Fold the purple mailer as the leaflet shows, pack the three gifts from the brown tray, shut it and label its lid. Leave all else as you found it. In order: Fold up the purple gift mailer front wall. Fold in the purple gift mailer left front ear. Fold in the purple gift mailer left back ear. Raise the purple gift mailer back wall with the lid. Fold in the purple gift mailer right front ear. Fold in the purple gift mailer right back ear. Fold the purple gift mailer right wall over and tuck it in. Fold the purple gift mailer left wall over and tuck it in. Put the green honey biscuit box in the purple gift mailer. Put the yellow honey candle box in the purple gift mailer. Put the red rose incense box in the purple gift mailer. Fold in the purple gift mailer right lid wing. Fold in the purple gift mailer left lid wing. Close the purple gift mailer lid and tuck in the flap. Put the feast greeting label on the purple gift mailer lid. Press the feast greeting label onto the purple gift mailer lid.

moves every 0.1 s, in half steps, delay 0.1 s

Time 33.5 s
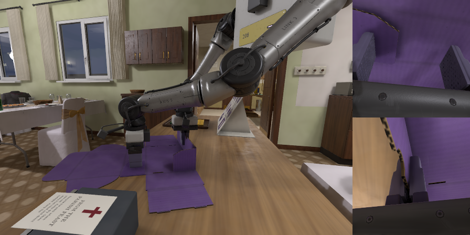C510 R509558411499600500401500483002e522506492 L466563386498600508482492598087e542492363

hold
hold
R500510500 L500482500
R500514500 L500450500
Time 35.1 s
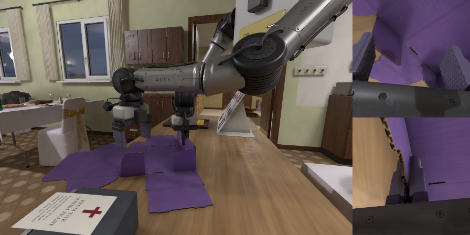C510 R509558411500600500401500483002e522506492 L468543373501600504569496572087e544489342

L504496468496560502500
L504496468496560502500
L504500470498560502500
L504510472498556502500
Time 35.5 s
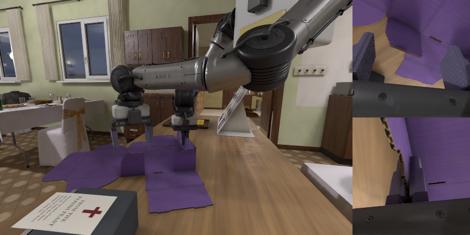C510 R509558411500600500401500483002e522506492 L469542367501600501593499537087e544487336

L504536480498542502500
L504564486498524500500
L506574494
L506562498
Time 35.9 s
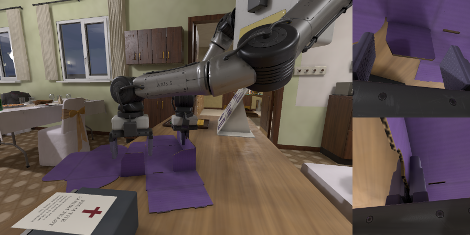C510 R509558411500600500401500483002e522506492 L469553364501600500599499517087e544488338

L514536500
L520514502
L522500500
L522500502
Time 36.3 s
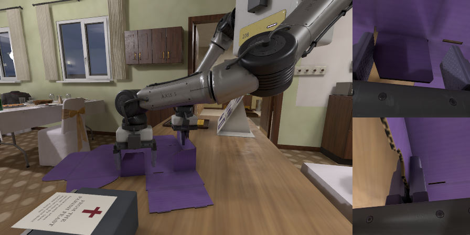C510 R509558411500600500402500482002e522506492 L472557364500600500599500517088e547490338

L522498502
L522496502
L522492504
L524490504
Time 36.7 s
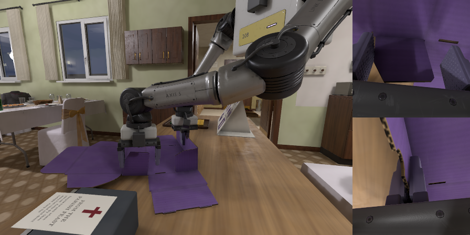C510 R509558411501600500402501480002e522506492 L474556364499600500599501517088e549491335

L526488502
L528486502
L530486504
L534488506
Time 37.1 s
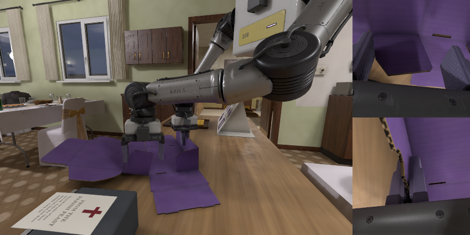C510 R509558411501600500402501479002e521505492 L478551365498600500599502517088e552492331

L538490506
L540490506500500496496
L540494506
L540498506502500494500
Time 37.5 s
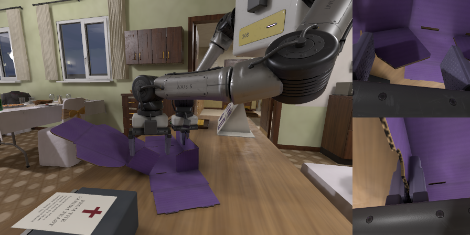C510 R509558411501600500402501479002e521505492 L482548366497600499599503517088e555492328

L540502506
L540504506502500494489
L538508506
L538514504500500494497
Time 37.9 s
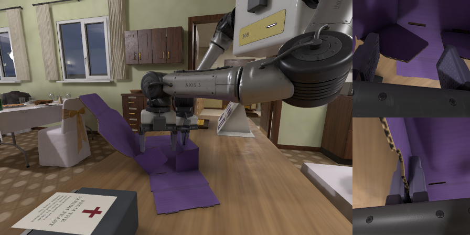C510 R509558411501600500402501479002e521505492 L488546367497600500599503516077e559494325

L536518504
L534520504
L530522502
L528524502
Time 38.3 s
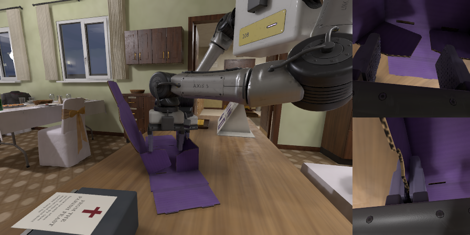C510 R509558411501600500402501479002e521505492 L493546368497600499599504516074e562495323

L524526500
L520526500502498492493
R498516500500506502500 L514524498
L510522498
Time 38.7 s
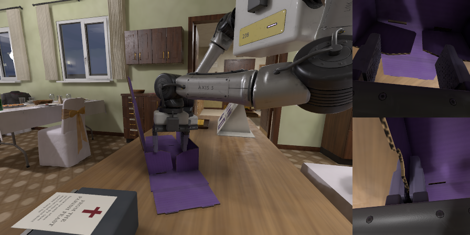C510 R509558411501600500402501479002e521505492 L496547368497600500599503517073e565496322

hold
hold
hold
hold
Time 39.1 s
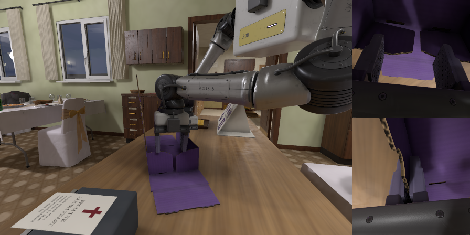C510 R509558411501600500402501479002e521505492 L496548369497600500599503517066e565496322

hold
L510516500502496494509
L514516506502492494503
L512514504500492494500
hold
